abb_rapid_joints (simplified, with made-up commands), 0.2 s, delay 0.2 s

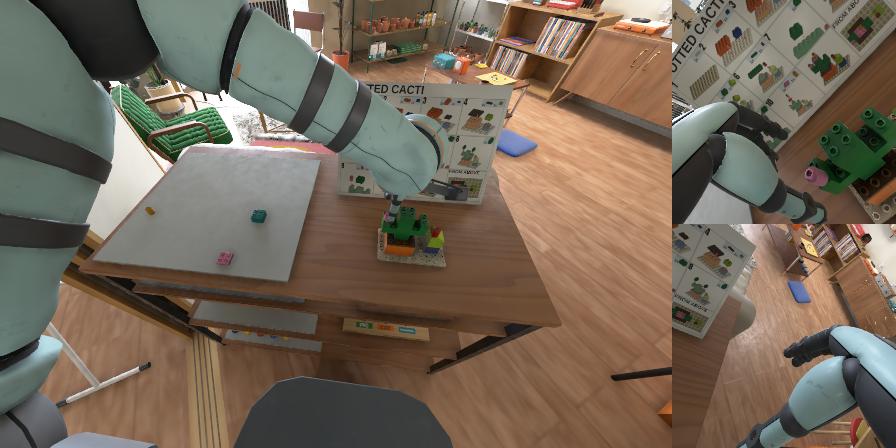R joints 112 97 -66 107 -132 124 -164, 448 -368 377, -8 3 -100, 90 -42 -8, 81, tips 13 -10 103, 18 89 104, 3 90 105. L joints 131 28 -109 101 99 -70 124, 486 -57 160, 0 1 -100, -100 2 0, 46, tips 12 -1 106, 17 -81 106, 4 -39 81. Torso joints 231. Base. Head 7 43. Camera 147 8 500, 62 9 -78, 12 -99 -2
T_ROB_R: MoveAbsJ [111.8,96.5,-66.1,106.8,-132.3,123.5,-164.1], v10, fine, tool0;
T_ROB_R: g_MoveTo 80.6;
T_ROB_R: Set_thumb [12.7,-10.4,103.3];
T_ROB_R: Set_index [17.8,89.0,104.3];
T_ROB_R: Set_middle [3.4,89.6,105.3];
T_ROB_L: MoveAbsJ [131.2,27.7,-108.9,101.4,98.9,-69.7,124.2], v10, fine, tool0;
T_ROB_L: g_MoveTo 46.5;
T_ROB_L: Set_thumb [12.4,-0.6,105.7];
T_ROB_L: Set_index [17.0,-80.6,106.3];
T_ROB_L: Set_middle [4.4,-38.8,81.5];
Set_torso [231.1];
Set_base [0.0,0.0,0.0];
Set_head [7.0,42.8];

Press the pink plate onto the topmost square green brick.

T_ROB_R: Set_thumb [12.6,-10.3,103.3];
T_ROB_L: g_MoveTo 60.5;
T_ROB_L: Set_thumb [12.4,10.9,103.1];
T_ROB_L: Set_index [13.3,-89.1,104.2];
T_ROB_L: Set_middle [4.9,-36.7,62.3];
